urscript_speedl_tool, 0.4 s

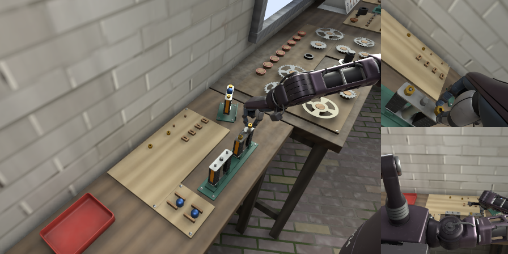R 189 562 585, -1 100 1, -73 -1 68, 0, tips 7 31 105, 18 48 106, 6 38 58, -9 35 52, -18 34 47. Base. Camera 1536, 0 70 71, 100 -1 0

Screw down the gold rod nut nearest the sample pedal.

speedl(in_tool([0.000, 0.000, 0.000, 0.00, 0.00, 0.00]), a=5)
rq_move(255)
set_thumb([0.008, 0.004, -0.004])
set_index([-0.002, -0.002, 0.001])
set_middle([0.000, 0.000, 0.000])
set_ring([0.000, 0.000, 0.000])
set_little([0.000, 0.000, 0.000])
set_base([0.000, 0.000, 0.000])
